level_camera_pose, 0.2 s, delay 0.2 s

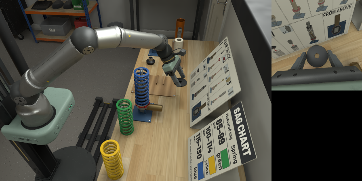R 197 673 798, 48 84 -24, -44 0 -90, 65. Camera 800, -3 68 74, 100 4 0
R549668450548584476456500410065

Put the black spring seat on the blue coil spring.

R536645443547585475453500412055
